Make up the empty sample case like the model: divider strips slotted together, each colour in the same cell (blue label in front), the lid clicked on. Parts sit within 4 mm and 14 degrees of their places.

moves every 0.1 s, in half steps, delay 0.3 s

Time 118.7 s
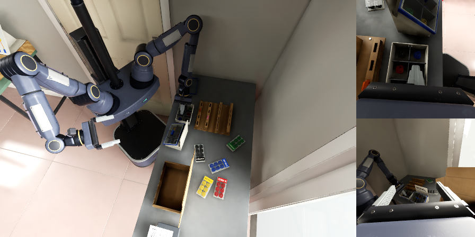C561 R430684345592516535533512406110e354622379 L500778419489587451403501524000e520661488

hold
hold
L497486502
L497470502
L498460504
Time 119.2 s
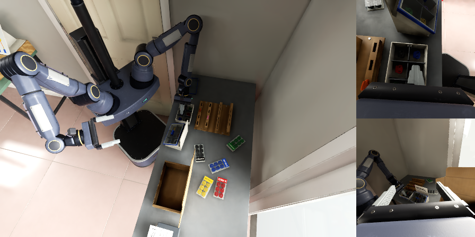C561 R430684345592516535533511406110e354622379 L500778419489587451403501524000e520662489

L500462513
L504472535
L506490554
L506504548
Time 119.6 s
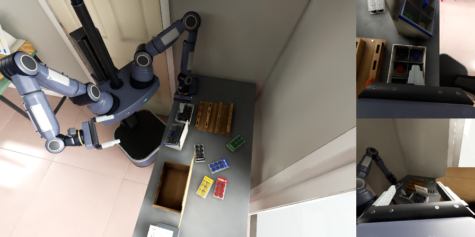C561 R430684345592516535533511406110e354622379 L500772419488587452403501524000e516654486

L506510534
L502508516
hold
L498500501
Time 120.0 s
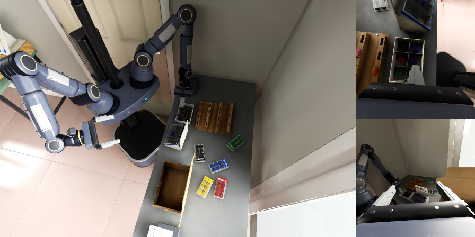C561 R430684345592516535533511406110e354622379 L501769428489587452403501524000e511648491

hold
L498502501
L498512501
L498522501
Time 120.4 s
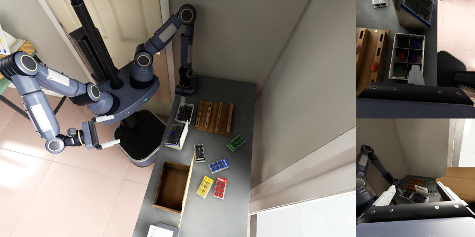C561 R430684345592516535533512406110e354622379 L501771430488587452403500524000e511649492

L498524501
L498522501
L498516501
L498508501
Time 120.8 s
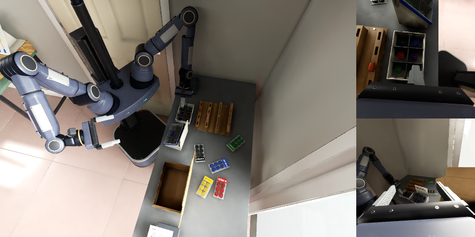C561 R430684345592516535533512406110e354622379 L501774430488587452403500524000e514653494

L498504501
L498504501
hold
hold
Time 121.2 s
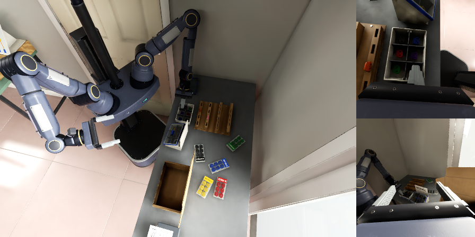C561 R430684345592516535533511406110e354622379 L501777430488587452403500524000e516658496

hold
L501502502
L503502500
L506502501
L506502501
hold
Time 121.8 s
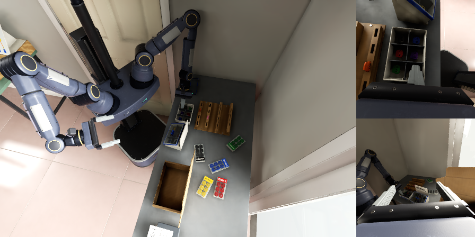C561 R430684345592516535533511406110e354622379 L501778430488587452403500524000e517659496

hold
hold
L501486502
L501468502500500500521
L497454500
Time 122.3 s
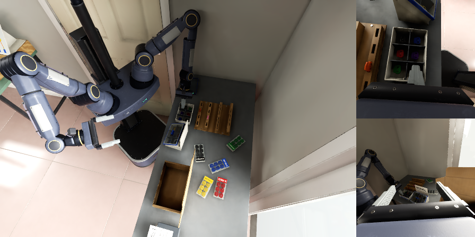C561 R430684345592516535533511406110e354622379 L502778430488587452403500524000e517658495

L497448500500500500540
L497454500500500500540
L498464501500500500540
L498482501500500500534
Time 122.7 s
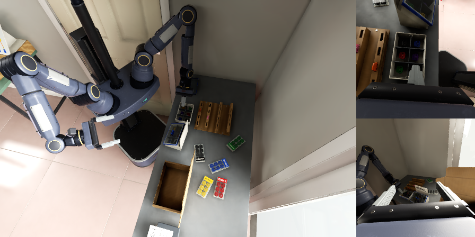C561 R430684345592516535533511406110e354622379 L502770430488587452403500524000e512650492

L498494501
hold
hold
hold
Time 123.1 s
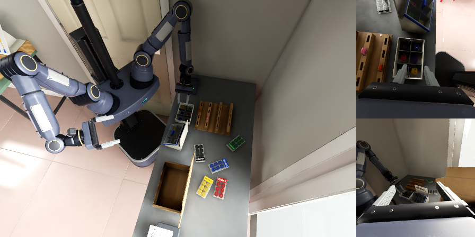C561 R430684345592516535533512406110e354622379 L502764430488587452403500524050e505641488

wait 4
L499492508497518500500
L498484514496536501500
L499482521494546502500
L498484527494550502500
L499488528495550504500
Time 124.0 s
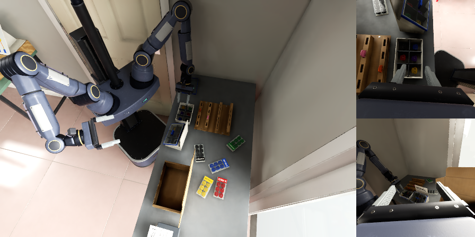C561 R430684345592516535533511406110e354622379 L502763431484586452406501533050e504640487

L499490531495552506497
L500492533495552506500
L501494534496552505500
L501494534496550505500
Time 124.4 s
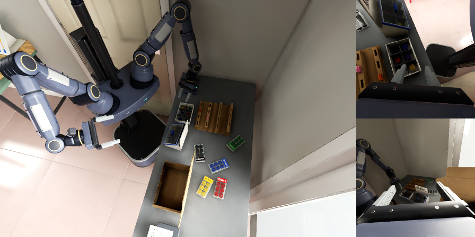C561 R430684345592516535533511406110e354622379 L502760436464583458425501566050e503638484

L503496533498550507500
L503498533498552507494
L504498535498552507491
L502498536499550506500
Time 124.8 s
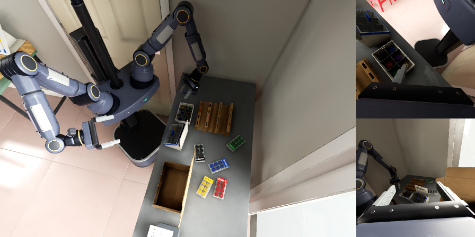C561 R430684345592516535533511406110e354622379 L503759444447580473456501590047e506641482

L504498535500550507497
L505500536500552507500
L506502538502550506497
L506500538502552506500
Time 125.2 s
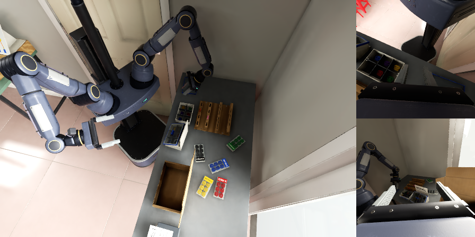C561 R430684345592516535533511406110e354622379 L504758451436577496494500600035e510645478

L508502537502552506497e511514481
L510502536502550506500
L510504536505550506500
L511504534506550505500
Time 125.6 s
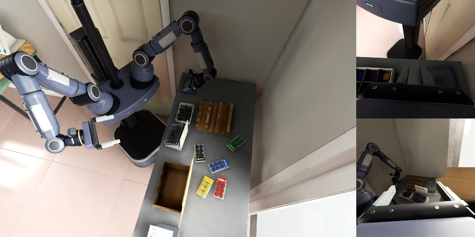C561 R430684345592516535533511406110e354622379 L506759460436573522533500595029e513648473

L512504536505552506500
L512504536504552505500
L514506535505552504500
L513506533507550502500
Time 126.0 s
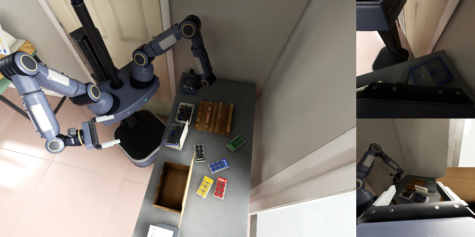C561 R430684345592516535533511406110e354622379 L509760467446569548566500575029e514651468

L514508532507550502500
L516508531507552502500
L516510531507552502500
L515512526507550500500e499508476
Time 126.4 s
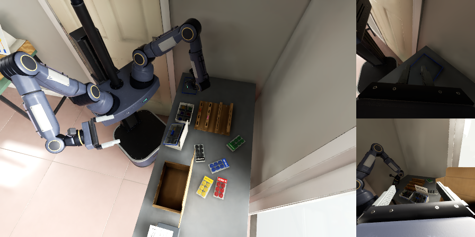C561 R430684345592516535533512406110e354622379 L512761474467566568590500544029e514651463

L517514525507552500500
L513514520506546501500
L510512513504536499500
L504508509503522498500
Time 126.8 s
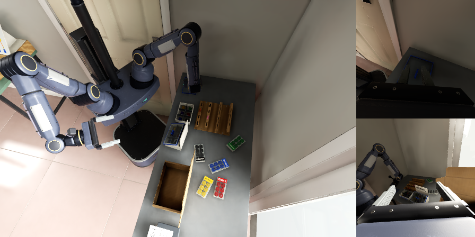C561 R430684345592516535533512406110e354622379 L516764481496561579600500506029e513653457

hold
L498498501500500500500
hold
hold
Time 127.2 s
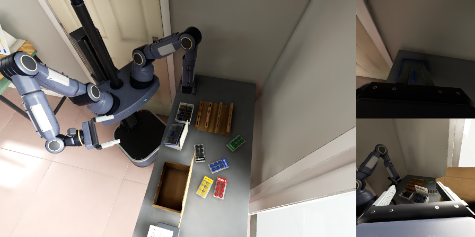C561 R430684345592516535533511406110e354622379 L518766483514559580599499483029e513655451

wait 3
L498514501
L497528502
L496534505500502500500
L497536502
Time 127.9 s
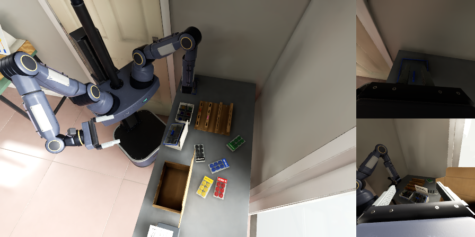C561 R430684345592516535533511406110e354622379 L518767483514559580599500484029e513655451

L498530501
L498524501
L498512501
hold
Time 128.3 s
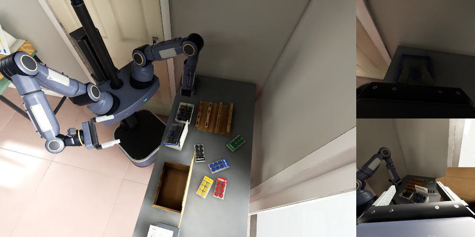C561 R430684345592516535533511406110e354622379 L517774483514558580598500483029e516662448

hold
L498498501498500501471
hold
hold
hold
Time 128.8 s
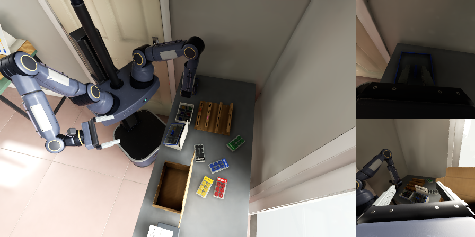C561 R430684345592516535533511406110e354622379 L517777483514559580599500483029e517665447

hold
hold
hold
hold
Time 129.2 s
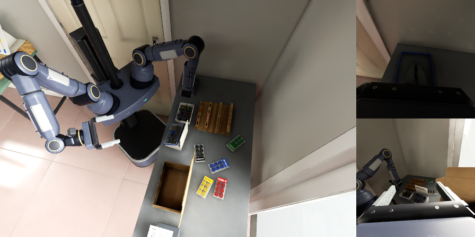C561 R430684345592516535533511406110e354622379 L517777483514559580599500483005e517665447

L498486501500494500500
L497470502500486500500
L494464502500476500500
L491464502500468500500
L493464500500466500500
L493464500500466500500
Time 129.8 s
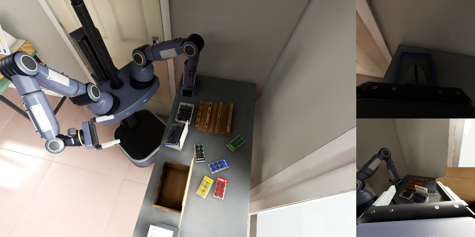C561 R430684345592516535533512406110e354622379 L517774483510559580599500488005e517662449

L493464500500466500500
L493464500500468500500
L493466500500468500500
L494466499500466500500
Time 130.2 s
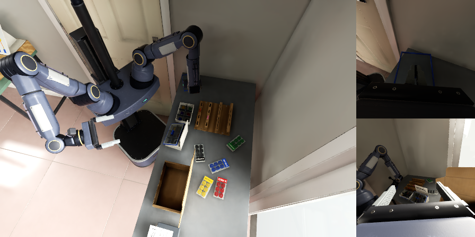C561 R430684345592516535533511406110e354622379 L516766483490559580599500512005e515656456

L493466498500466500500
L493464498500466500500
L493464498500468500500e495488529
L493466498500468500500
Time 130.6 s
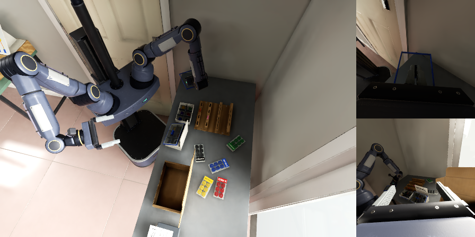C561 R430684345592516535533511406110e354622379 L514758483470559575593500537005e513651463

L496472498500472500500
L496476498501476502500
L497486500501486502500
hold
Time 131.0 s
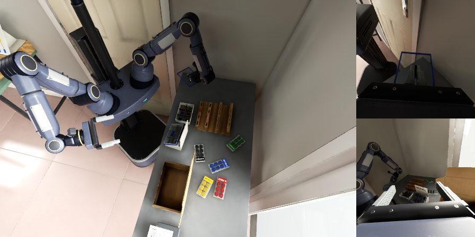C561 R430684345592516535533511406110e354622379 L513751482452560565581500559005e512647469

hold
L498498501
hold
B502500497
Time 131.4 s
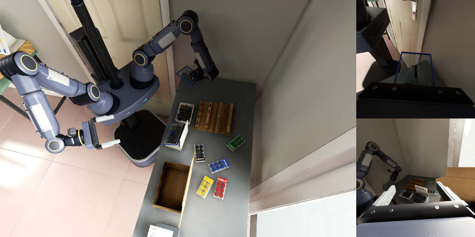C561 R430684345592516535533512406110e354622379 L513748482445559559573500568005e511647471

B507500486
B515501471
B523501457
B530501445
B534501437
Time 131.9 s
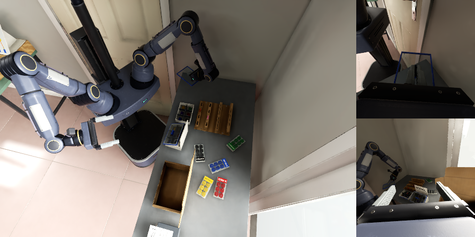C561 R429683344593516533532511406110e353622379 L514747479446559560575500567005e512646468

B536501431
B537500429
B536500431
B533501437
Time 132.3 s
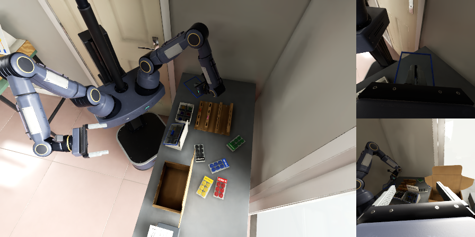C561 R420684332597516518516511402110e351622378 L526747452456559568584500554005e522647441

B529501446
B522501458
B515501472
B507500486
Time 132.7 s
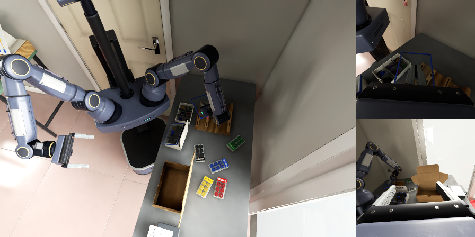C561 R405684318599516498496512401110e348622379 L534747413471559576594500535005e528646404

hold
hold
hold
hold
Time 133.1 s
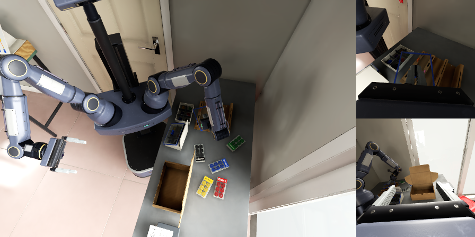C561 R398684313598516489487512402110e346622379 L535747396478559578596500526005e528646388

hold
hold
L495476502500486500500
L492450503500472500500
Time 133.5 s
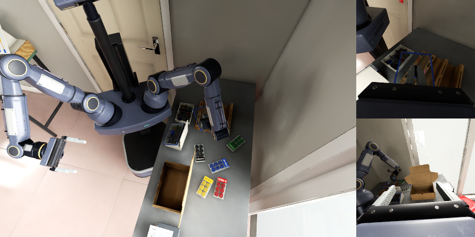C561 R398684313598516489487512402110e346622379 L535747397478559578596500527005e528646388

L487430505500460500500
L482416505500452500500
L479410508500448500500
L474412512502448501500
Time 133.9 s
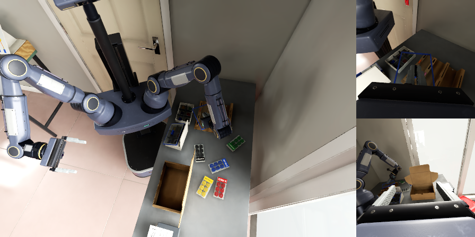C561 R398684313598516489487511402110e346622379 L534742397471559575593500536005e527644391

L470416517501448503500
L466416520499448502500
L462422524500448500500
L459428531502448501500
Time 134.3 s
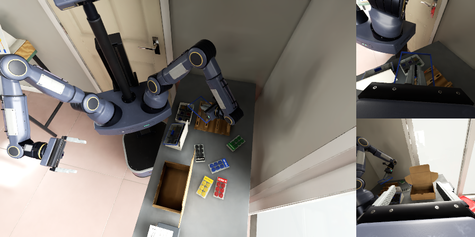C561 R398684314598516489487511402110e346622379 L529724398445559559573500568005e522634404

L453438538501448503500
L449456542499450502500
L445486547500450500500
L447516548500450500500
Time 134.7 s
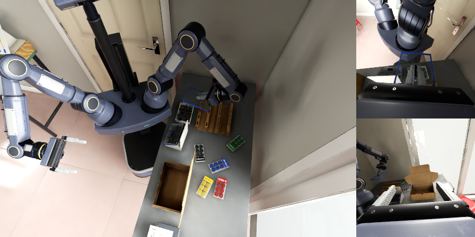C561 R398684313598516489487512402110e346622379 L521706404426559532540500592005e511625419

L455544539500450500500
L464568529500448500500
L474578519502448501500
L481582511502448501500
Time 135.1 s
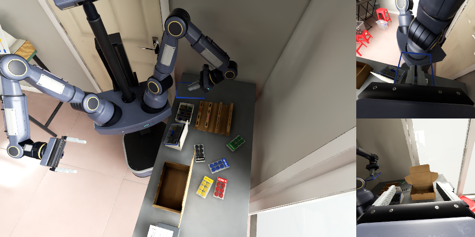C561 R398684314598516489487511402110e346622379 L510703413419559501502501600005e498620432

L489586510500448500500
L494588508501448498500
L498588504501450498500
L499588502501450498500
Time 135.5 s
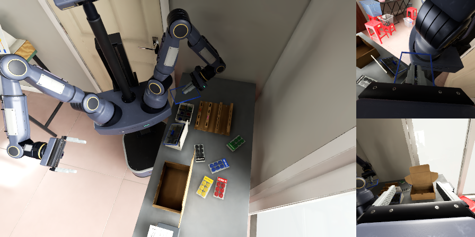C561 R398684314598516489487511402110e346622379 L504719418425558469462500593005e503622429

L502590501503448499500
L503590499503448499500
L503592495501446498500
L508590497502448496500
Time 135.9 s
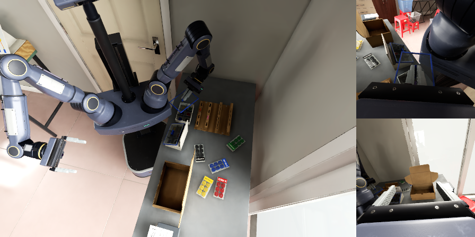C561 R398684314598516489487511402110e346622379 L503739418442558442429500571006e524633425

L507570499502458496500
L504548500501470498500
L504528502501484498500
hold
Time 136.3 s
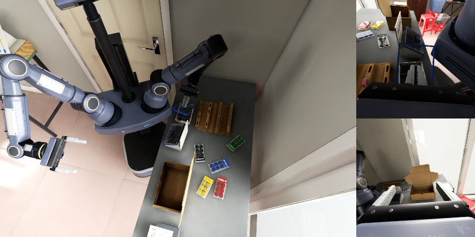C561 R398683314598516489487511402110e346622379 L504759418469558425407499538005e543655433

L502504501
hold
hold
hold
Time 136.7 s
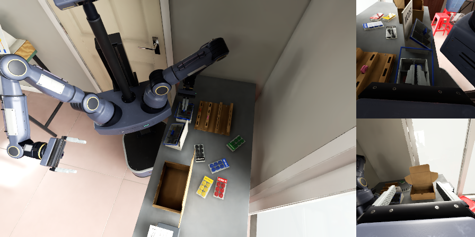C561 R398684314598516489487511402110e346622379 L504765418481560422403500524005e546663439

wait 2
L502492501
L502484501500500500500
L503488504510498498500
L504498506518496495500
L504506506520496494500
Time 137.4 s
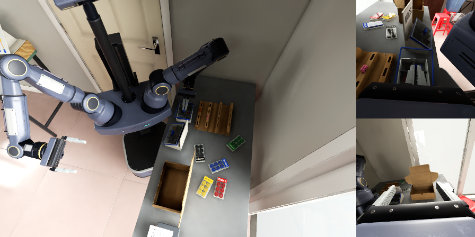C561 R398684314598516489487511402110e346622379 L504765418481560422403500524005e546663439

L504510506520496496500
L504508506520494496500
L502506505515496496500
L500504504508498497500
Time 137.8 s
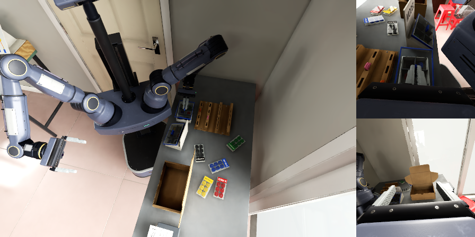C561 R398683314598516489487511402110e346622379 L505764419485568428402501521005e543656436

hold
L500498500
hold
hold
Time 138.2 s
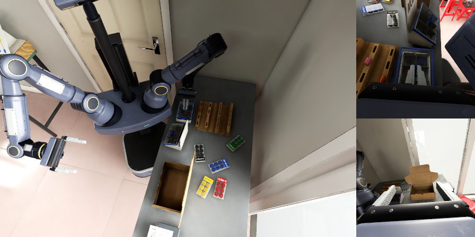C561 R398684314598516489487511402110e346622379 L506766420489576436402501519005e541653434

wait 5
L498500499
hold
hold
hold
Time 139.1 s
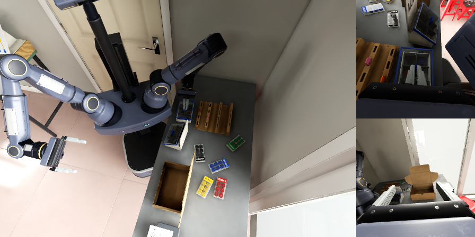C561 R398684314598516489487511402110e346622379 L506766420489576436402501518005e541653434

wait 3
L499510502502500501500
L497518501504500500500
L497518501
L499512502
L499510502
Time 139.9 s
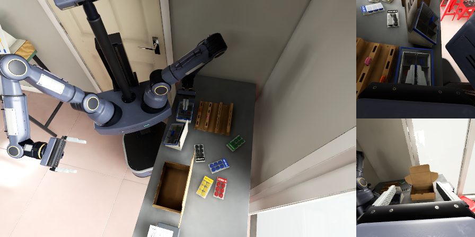C561 R398684314598516489487511402110e346622379 L506767420489576436402501518005e542654434

L499510502
L499510502
L500510500
L500510500
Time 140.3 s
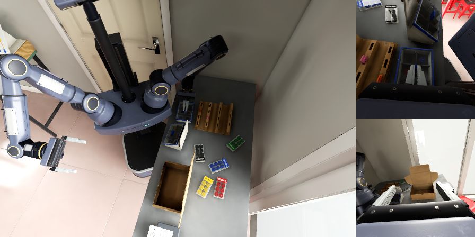C561 R398683314598516489487511402110e346622379 L506770420489577438402501518005e544657435

L500514500
L500516500
L500520500
hold
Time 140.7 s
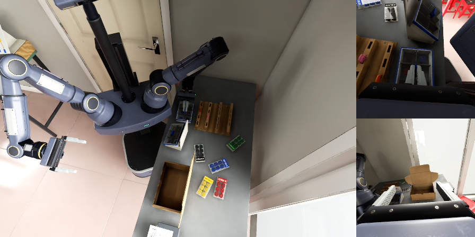C561 R398683314598516489487511402110e346622379 L506772420489577437402501518005e545659435

hold
L500512500
L500504500
L500496500
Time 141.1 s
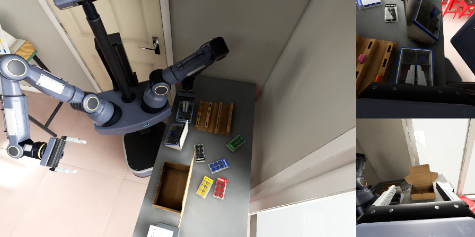C561 R398684314598516489487511402110e346622378 L506772420489577437402501518005e545660436

L500490500
hold
hold
L499498502
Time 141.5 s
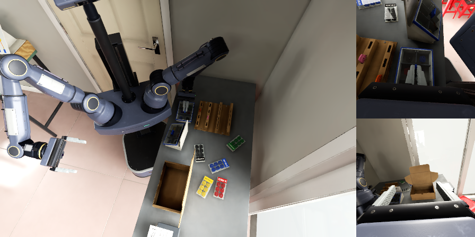C561 R398684314598516489487511402110e346623379 L506772420489577437402501518005e545659436

hold
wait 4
L499484502
L501468503
L502456505
